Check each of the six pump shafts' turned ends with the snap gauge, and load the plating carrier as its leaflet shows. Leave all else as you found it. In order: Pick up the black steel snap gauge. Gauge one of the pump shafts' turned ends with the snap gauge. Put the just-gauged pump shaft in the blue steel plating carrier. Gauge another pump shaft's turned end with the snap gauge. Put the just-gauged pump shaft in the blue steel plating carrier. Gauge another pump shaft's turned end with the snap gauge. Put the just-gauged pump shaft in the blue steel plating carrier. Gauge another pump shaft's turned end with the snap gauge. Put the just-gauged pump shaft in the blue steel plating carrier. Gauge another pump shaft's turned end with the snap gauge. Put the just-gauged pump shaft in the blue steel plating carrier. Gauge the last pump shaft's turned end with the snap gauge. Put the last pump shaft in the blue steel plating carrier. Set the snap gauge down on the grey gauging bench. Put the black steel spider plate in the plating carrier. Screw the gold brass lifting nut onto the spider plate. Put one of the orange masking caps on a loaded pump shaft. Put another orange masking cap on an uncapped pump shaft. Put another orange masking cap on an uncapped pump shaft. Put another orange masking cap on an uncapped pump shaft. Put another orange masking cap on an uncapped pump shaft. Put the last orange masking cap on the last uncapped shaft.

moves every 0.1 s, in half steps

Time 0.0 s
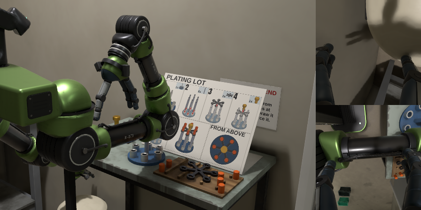C517 R472579495500600500561500579126t500425646i512574647m488574647e504602535 L405744684514588546443545432126t500575646i512426647m488426647e380658593

R500500498 L500498498
R500498498 L500496498
R500492498e500498500 L500490498e502490504
R498484498e500488500 L498482498e502482502
R498476496e500480500 L498474498e502472502
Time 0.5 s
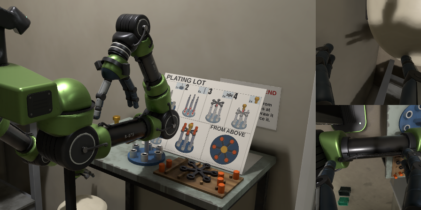C517 R472578495500600500561500579126t500425646i512574647m488574647e504601535 L405742684514588546443545432126t500575646i512426647m488426647e380658593

R498466496e500470500 L498464498e502462504
R500458496e500462500 L500456498e502452504
R500448498e500454500 L500446498e502446502
R500440498e500446500 L500438498e500444500
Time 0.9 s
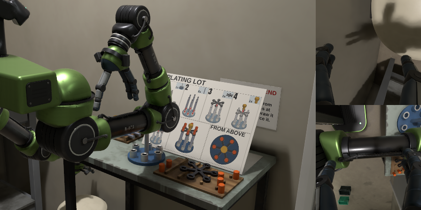C517 R472571495500600500561500579126t500425646i512574647m488574647e504595535 L405736684514588546443545432126t500575646i512426647m488426647e380652593

R498432498e500436502 L500430498e500446498
R498436498e500440500 L498434498e500444500
R498438498e500442500 L498436498e500442500
R500442498e500446500 L498440498e502440502
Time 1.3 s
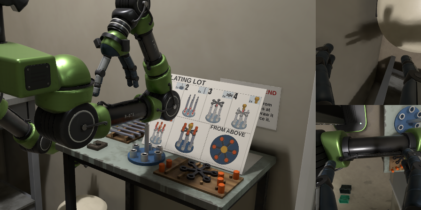C517 R472561495500600500561500579126t500425646i512574647m488574647e504585535 L405726684514588546443545432126t500575646i512426647m488426647e379644593

R500442498e500448500 L500440498e502440502
R500442498e500448500 L500440498e502440502
R500446496e500450500 L500442498e502440504
R498444496e500448500 L500442498e502440502
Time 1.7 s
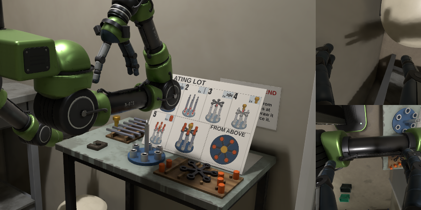C517 R472552495500600500561500579126t500425646i512574647m488574647e504576535 L405717684514588546443545432126t500575646i512426647m488426647e379635593

R498446496e500450500 L500442498e502440504
R498444498e500450500 L500442498e502440504
R500446498e500450500 L498444498e502440504
R500446498e500450500 L498444498e502440504
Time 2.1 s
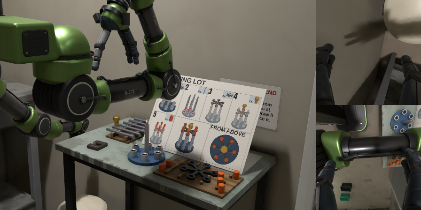C517 R472544495500600500561500579126t500425646i512574647m488574647e504568535 L405708684514588546443545432126t500575646i512426647m488426647e379627593

R500446498e500450500 L498444498e502440504
R500446498e500450500 L500444498e502440504
R498444496e500450500 L500442498e502442504
R498444496e500448500 L500442498e502442502
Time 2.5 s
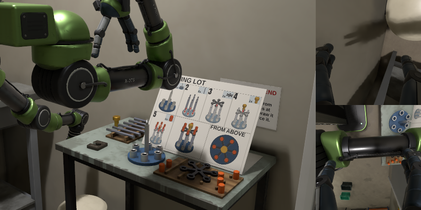C517 R472536495500600500561500579126t500425646i512574647m488574647e504559535 L405700684514588546443545432126t500575646i512426647m488426647e379618593

R498444496e500448500 L500442498e502442502
R500444498e500448500 L498442496e502442502
R500444498e500450500 L498442498e502438504
R500444498e500450500 L498442498e502438504
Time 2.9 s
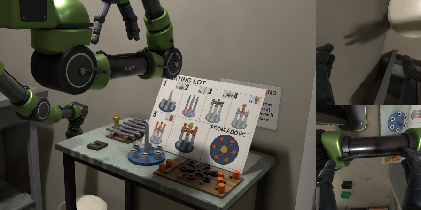C517 R472527495500600500561500579126t500425646i512574647m488574647e504551535 L405691684514588546443545432126t500575646i512426647m488426647e379610592

R500446498e500450500 L500442498e502438506
R498446496e500450500 L500444498e502438504
R498446496e500450500 L500444498e502438504
R498442496e500448500 L500442498e502440504
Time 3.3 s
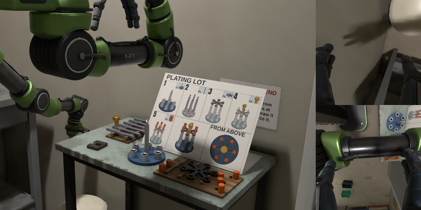C517 R472519495500600500561500579126t500425646i512574647m488574647e504542535 L405683684514588546443545432126t500575646i512426647m488426647e379601593

R500444498e500448500 L500442496e502442504
R500444498e500450500 L498442496e502440504
R500446498e500450500 L498442496e502438504
R500442496e500446500 L498438498e502436504
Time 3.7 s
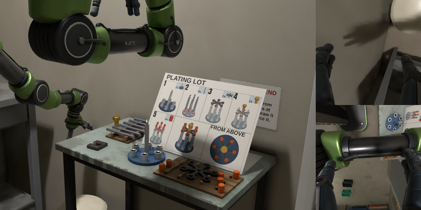C517 R472510495500600500561500579126t500425646i512574647m488574647e504534535 L405674684514588546443545432126t500575646i512426647m488426647e379593592

R498440496e500446500 L500438498e502436504
R498442496e500446500 L500440498e502436506
R498442498e500448500 L500442498e502438504
R500444498e500448500 L500442498e502440504
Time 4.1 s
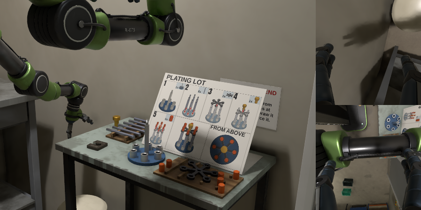C517 R472501495500600500561500579126t500425646i512574647m488574647e504525535 L405666684514588546443545432126t500575646i512426647m488426647e379584592

R500444498e500450500 L498442498e502440504
R500446496e500450500 L498442498e502438504
R498446496e500450500 L498442496e502438504
R498446496e500450500 L500444496e504436506
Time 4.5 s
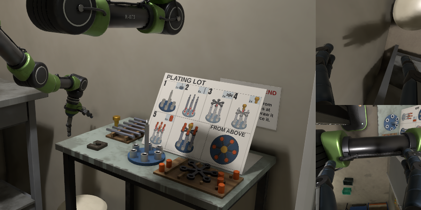C517 R472493495500600500561500579126t500425646i512574647m488574647e504516535 L405657684514588546443545432126t500575646i512426647m488426647e379575592

R498448496e498454500 L500446496e504434508
R500454498e498460500 L500454498e506430512
R500462498e498468500 L500460498e504442510
R500472498 L498472498e504456508
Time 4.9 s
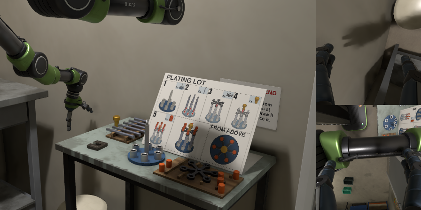C517 R472486495500600500561500579126t500425646i512574647m488574647e504509535 L405650684514588546443545432126t500575646i512426647m488426647e380566593

L498480496e502474506
hold
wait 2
L500496498
hold
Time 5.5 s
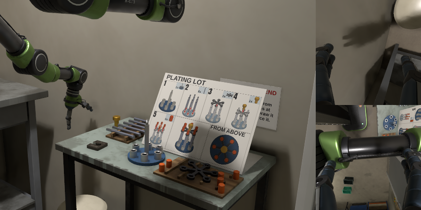C517 R472484495500600500561500579126t500425646i512574647m488574647e504507535 L405649684514588545443545431126t500575646i512426647m488426647e380563593

hold
hold
R498500502492496508500 Lt500497501i500502501m500502501
R498502510479492517500 L500494496500502500500t500490504i500508503m500508503
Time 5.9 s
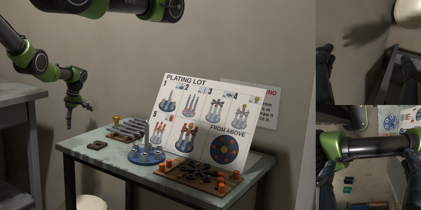C517 R472484496498600498560503580126t500425646i512574647m488574647e504507535 L405649684514588546443545432126t500573646i512427647m488427647e380563593

R495506522463488529500 L500494494502506502500t500496501i500502501m500502501
R495510536446484540500 L502492492502510502500t500491503i500507502m500507502
R492516548428480549500 L502492490502514504500t500503497i500499498m500499498
R490520560412476557500 L504488490502518506500t500501497i500501498m500501498
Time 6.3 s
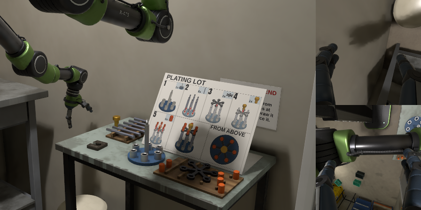C517 R471486501479592468549538579126t500425646i512574647m488574647e496523537 L406648683515588545438544435119t500568647i512432648m488432648e379565592

R487528568400474560500 L504486488504524508500t500502497i500500498m500500498
R487534574394474560500t500501500 L507486486504530508500t500497499i500503499m500503499
R485540575390476560500t500505502i500496501m500496501 L509484482504534510500t500495500i500504500m500504500
R483544579388480560500t500503500i500497500m500497500 L511480482506538512500t500495500i500505500m500505500
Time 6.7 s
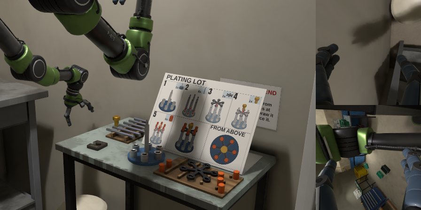C517 R468490511462549422518587546126t500428646i512572647m488572647e479552531 L407646682518588544427542446112t500565646i512435647m488435647e379568588

R477546583389486564500t500506502i500495502m500495502 L511478478505542514500t500495500i500505500m500505500
R471548587391496568500t500515504i500489503m500489503 L513478478505546514500t500495500i500504500m500504500
R462548591395512572500t500501500i500501500m500501500 L513478476505548514500t500495500i500504500m500504500
R458548596399530572500t500506501i500495501m500495501 L513476476505548514500t500495500i500504500m500504500
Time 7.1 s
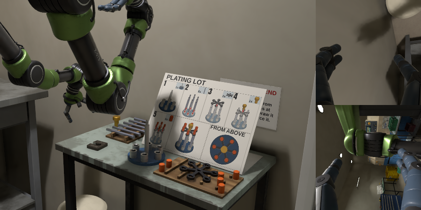C517 R463495525458483411482598490114t500435648i512566649m488566649e463575513 L409643678522588542413537467101t500559646i512441647m488441647e379572583

R454546602401548568500t500494496i500504497m500504497 L515474477507550516500t500496500i500505500m500505500
R454544608404562560500t500498497i500501498m500501498 L515472475507550516500t500495500i500505500m500505500
R455546616404572548500t500498498i500501498m500501498 L515472475507550516500t500496500i500505500m500505500
R459550623405580536500t500503499i500497499m500497499 L515472473505548514500t500495500i500505500m500505500
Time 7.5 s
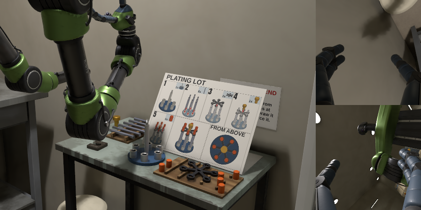C517 R456501543450430450444571457115t500434646i512566647m488566647e453587490 L411639675526589538405530493090t500554645i512446647m488446647e378576577

R465558627403584520500i500496500m500496500 L517472473505548514500t500496500i500505500m500505500
R469566629402584508500t500504500i500496500m500496500 L517472473505548514500t500493500i500505500m500505500
R475576625398578498500i500498500m500498500 L517472473505548514500t500483499i500513500m500513500
R477582617394568490500t500512502i500491502m500491502 L517472473505548514500t500495500i500505500m500505500
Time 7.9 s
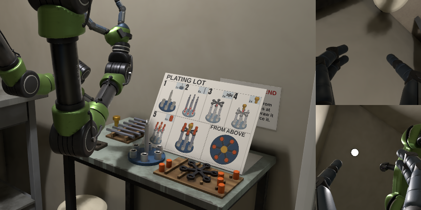C517 R451511565446417516421543457106t500438646i512562647m488562647e447591471 L414635671528590533405523519069t500542645i512456647m488456647e377580572

R480582595396548490500t500502500i500499500m500499500 L517470473507548514500t500498500
R479576573404528494500t500509501i500493501m500493501 L517470473507550516500i500502500m500502500
R480562547420512501500t500499499i500501499m500501499 L517470473507550514500
R481548531436502506500t500501499i500498499m500498499 L517472473505550516500t500497500i500504500m500504500
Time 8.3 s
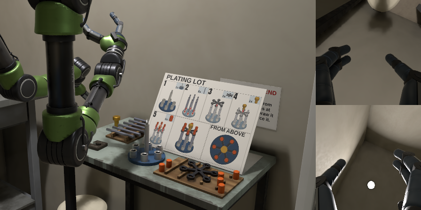C517 R448523578450438561415523453095t500445646i512557647m488557647e443592458 L417631667529591529411514544068t500543645i512458647m488458647e376582567

R481538519448498508500i500498499m500498499 L517472475505548514500t500495500
R479536515454496508500t500502499i500497499m500497499 L517472475505548514500t500487498i500508499m500508499
R475540513452494506500i500496500m500496500 L515472475505548514500t500498500i500502500m500502500
R467552513446494504500t500508500i500495500m500495500 L515472475507550514500t500490498i500509499m500509499
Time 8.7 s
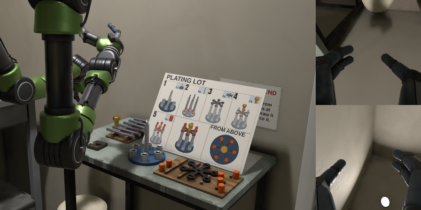C517 R446530582451454574415505448090t500446645i512554647m488554647e443591454 L419627663529593524425506566055t500535645i512463646m488463646e375584563

R459578512434498487500t500503500i500497500m500497500 L515474475505550514500t500501501i500503500m500503500
R453604512427502467500t500508500i500494500m500494500 L515474475505548514500t500494500i500505500m500505500
R460628508424504445500t500517499i500487500m500487500 L515474479505548514500t500501501
R470642503425502429500t500501500i500499500m500499500 L513476478507548514500t500494499i500505500m500505500
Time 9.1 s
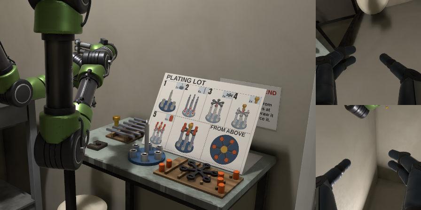C517 R439547584448493585415500448067t500460645i512544647m488544647e443591452 L422623659527594519445499583046t500531645i512468646m488468646e374585560

R484650493427500419500t500497500i500499500m500499500 L513478478507550514500t500499500i500502500m500502500
R497650486431496413500i500502500m500502500 L513478480507550514500t500494499i500504499m500504499
R509650476431492411500 L513478480505548514500t500485497i500511498m500511498
R519648471431486411500 L511480482505546514500t500497501i500504501m500504501
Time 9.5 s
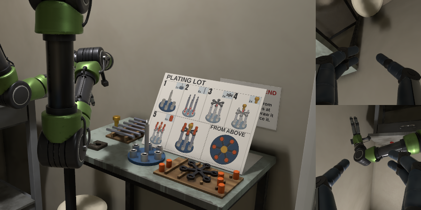C517 R439572583456547577420518443075t500454645i512546647m488546647e444592454 L424620656524596516469492595028t500521643i512476645m488476645e373586558

R529648465431482413500 L511482482504542512500i500503501m500503501
R534646461429478415500 L509484484504538510500t500499500i500502500m500502500
R536646461427476423500 L507486486504532510500t500500501i500502500m500502500
R532646461425474431500 L506486488504528508500t500494498i500504499m500504499
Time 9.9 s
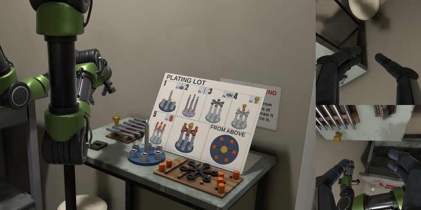C517 R444596577479586547437525426075t500453645i512546647m488546647e444592459 L425618654521597513489489599027t500522645i512478646m488478646e373586557

R525642467426478445500 L506488488504522506500t500499501i500502501m500502501
R515636473432482459500 L504490490502518504500t500496499i500503500m500503500
R505620480441488474500 L504492490502512504500t500488496i500510497m500510497
R497602486453494484500 L502492494502508502500t500499500i500501500m500501500
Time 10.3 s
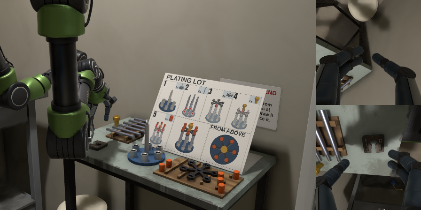C517 R447618572496599512449508414075t500453645i512546647m488546647e444592467 L426617653519597513499487599012t500513643i512484645m488484645e373587557

R492580490464498493500 L502494494t500492497i500508498m500508498
R492560492474500497500 L500496496500502500500t500505503i500498502m500498502
R494536494 Lt500496499i500503499m500503499
Lt500506503i500497502m500497502
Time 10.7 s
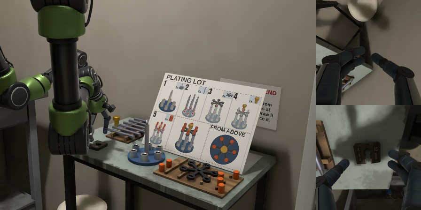C517 R446627571498600498449497414075t500453645i512546647m488546647e444591473 L426616653519597512500487599011t500513643i512485645m488485645e373587556

hold
hold
Li500499500m500499500
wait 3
L500496496
hold
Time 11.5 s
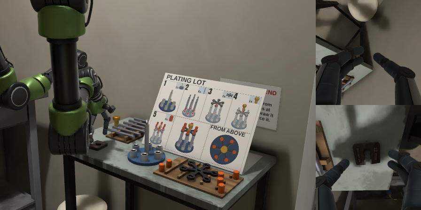C517 R446627571498600498449497414075t500453645i512546647m488546647e444591473 L426616653519597512500487599018t500518646i512483646m488483646e373587556

hold
R500498496
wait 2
R500498498
hold
R502506500
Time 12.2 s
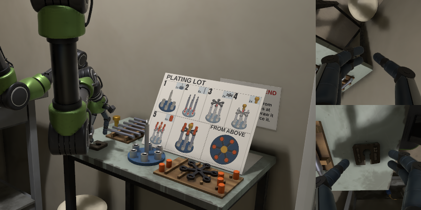C517 R446627570498600498449497414075t500453645i512546647m488546647e444591473 L426616652519597512500487599018t500518646i512483646m488483646e373587556

R504518502500500498500
R504530502
R502536500
R500538498
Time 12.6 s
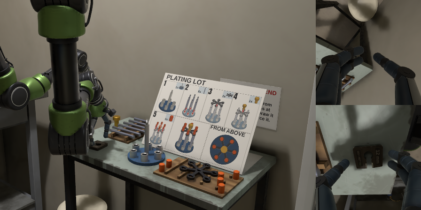C517 R447632571499600498449497414075t500453645i512546647m488546647e444591472 L426616652519597512500487599018t500518646i512483646m488483646e373587556

R500538498
R500532496
hold
Rt500509500i500492500m500492500
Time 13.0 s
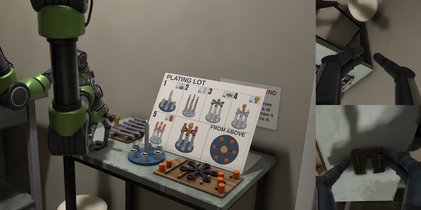C517 R447636571499600498449498414075t500454645i512546647m488546647e444591472 L426616652519597512500487599018t500518646i512483646m488483646e373587556

R500506498t500513500i500488500m500488500
Ri500488500m500488500
Rt500502500i500499500m500499500
Rt500512498i500492499m500492499
Rt500525494i500483496m500483496
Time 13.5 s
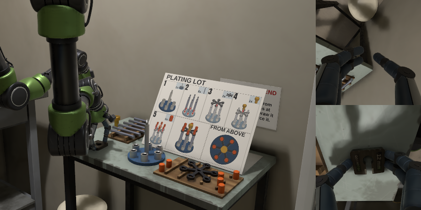C517 R447636571500600499449499414058t500462645i512538647m488538647e444591471 L426616652519597512500487599018t500518646i512483646m488483646e373587556

Rt500531491i500477495m500477495
hold
Rt500532491i500474494m500474494
R498496496 L500498494
R498480494 L504498490
R500468494 L511498484500502500500
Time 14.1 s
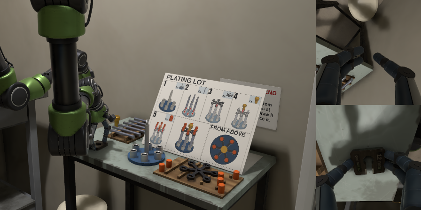C517 R447636571499600498449498414057t500463644i512537646m488537646e444592471 L426616652519597512500487599018t500518646i512483646m488483646e373587556

R502456492 L515498477
R507454486500502502500 L521498467502506502500
R511450480502504502500 L528500459502508502500
R515450475502506502500 L534500451502510504500
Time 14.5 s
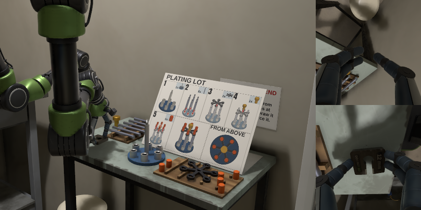C517 R448629569498600498448498414057t500463644i512537646m488537646e444592471 L430616647519597512503487599018t500518646i512483646m488483646e373587554

R517450471504506502500 L538502445502514504500
R519452469502506502500 L542502440502516504500
R521454467502508504500 L545502436502518504500
R523454467502508504500 L545504434502516504500
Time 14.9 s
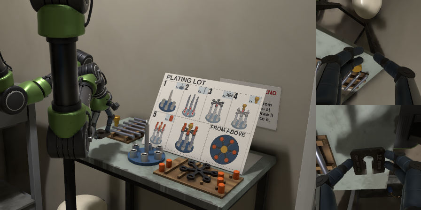C517 R451622565497600500445498416057t500463644i512537646m488537646e444592468 L436617638517598512512486598018t500518646i512483646m488483646e373588550

R525454467504508504500 L545504434502516506500
R527456469504508504500 L545504432502516506500
R527456467504508504500 L545504432502516506500
R529458467504508502500 L545504432502516504500
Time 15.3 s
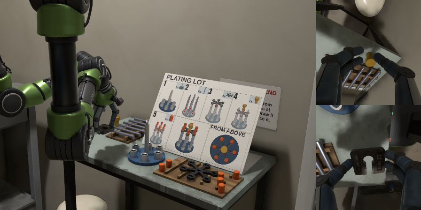C517 R455615560494600502442498419057t500463644i512537646m488537646e445592465 L443618628515598512520485597018t500518646i512483646m488483646e373589546

R529458469502508502500 L543504434502516504500
R529458469502508502500 L543506434502516504500
R531458471502508504500 L543506432502516504500
R535456467504508504500 L543508432502518504500
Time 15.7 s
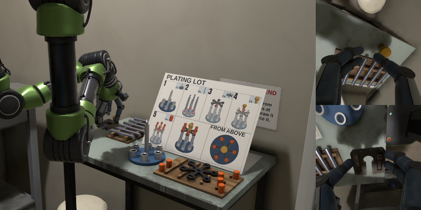C517 R460609555493600504438499421057t500463644i512537646m488537646e445592463 L450619618513598512529485594018t500518646i512483646m488483646e373590543

R541454466504508504500 L543506432502518504500
R558442458504512504500 L541508432500518504500
R580424449506516506500 L541508432502518504500
R604410442508518508500 L539510431502520506500
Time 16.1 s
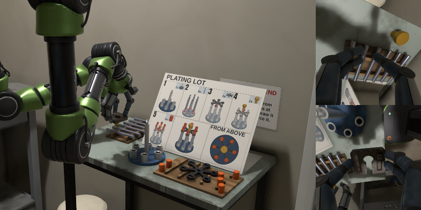C517 R469600549490599507433499426057t500463644i512537646m488537646e444592462 L457620607512599511538485591018t500518646i512483646m488483646e373590540

R624404441508520508500 L537510433502520506500
R638408445510522508500 L532510439502520506500
R648412454510524508500 L530508445502520506500
R658420464510524510500 L526508451502520506500
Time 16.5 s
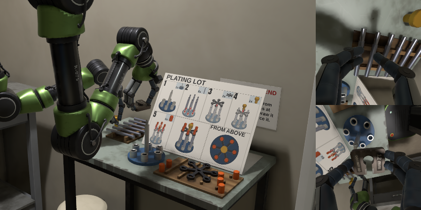C517 R490586541486598514425499434057t500463644i512537646m488537646e449592470 L462622598510599511549485586018t500518646i512483646m488483646e373590538

R665428476510526510500 L522508457502518504500
R663440488510526510500 L517506463502516504500
R650452500510526510500 L513506468500512502500
R624464509508522508500 L509504474500508502500
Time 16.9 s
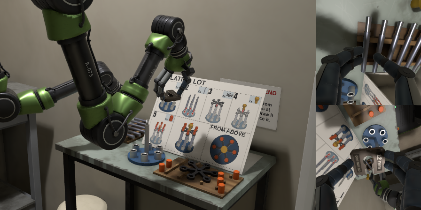C517 R515577540482596521417496444057t500463644i512537646m488537646e465588481 L465623593508599511556486582018t500518646i512483646m488483646e374590537

R594474514506518506500 L505504478500506502500
R559482514504512502500 L503502484
R532490509
hold
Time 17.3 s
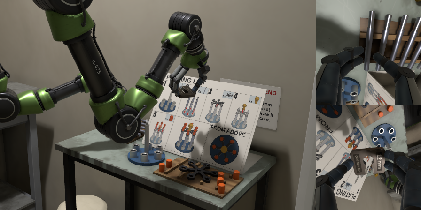C517 R525575542481595524414496450057t500463644i512537646m488537646e474585485 L466623590508599511558486581018t500518646i512483646m488483646e374590537

hold
R498496500
L498500500
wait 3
R494496500 L496500502
hold
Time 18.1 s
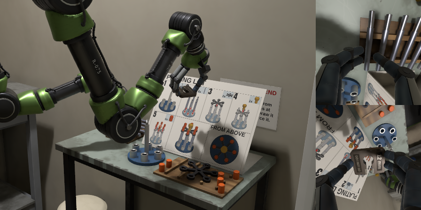C517 R525575542482595524413496450057t500463644i512537646m488537646e474584485 L466624590508599511558486581018t500518646i512483646m488483646e374590537

hold
L496498500
hold
hold
L498510500
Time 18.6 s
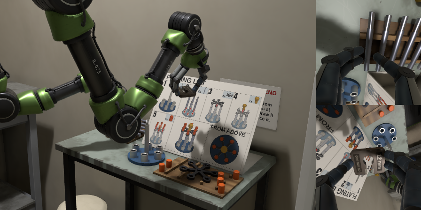C517 R525575543482595524413496450057t500463644i512537646m488537646e474584485 L466624591508599511558486581018t500518646i512483646m488483646e374590537

L500522500500500498500
L500532502
L500536502
L502534504
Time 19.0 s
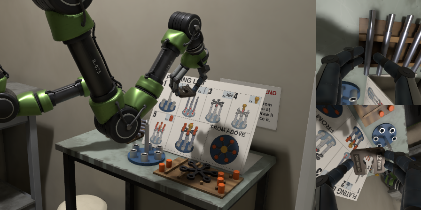C517 R525575543482595524413496450057t500463644i512537646m488537646e474584485 L466628591508599511558486581018t500518646i512483646m488483646e373590537

L500530502t500495500i500504500m500504500
L500522502i500505500m500505500
Lt500494500
L498506500t500499500i500505500m500505500
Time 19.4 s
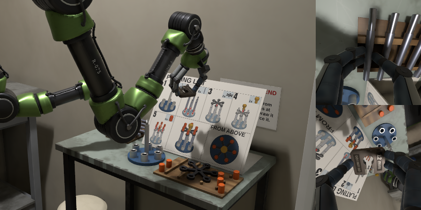C517 R525575542482595524413496450057t500463644i512537646m488537646e474584485 L466632591509599511558486581011t500515646i512486647m488486647e373590537

L498504500t500494497i500504498m500504498
Lt500482491i500513494m500513494
Lt500472484i500520490m500520490
Lt500471483i500522489m500522489
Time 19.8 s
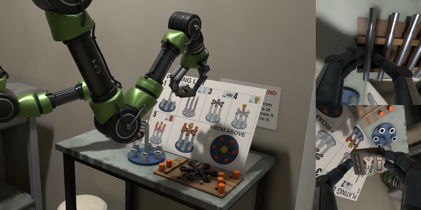C517 R525575542482595524413496450057t500463644i512537646m488537646e474584485 L466632592509599511558486581008t500512644i512487646m488487646e373590537

Lt500473484
L498498500t500473485
L498486500t500474485
L498470498
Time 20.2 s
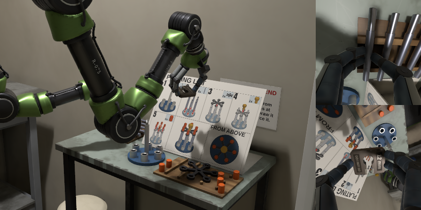C517 R525575543482595524413496450057t500463644i512537646m488537646e474584485 L466632592508599511558486581008t500512644i512487646m488487646e373590537

L500460492496496500500
L505456482490490500500
L511460470476474501500
L518466461460456502500
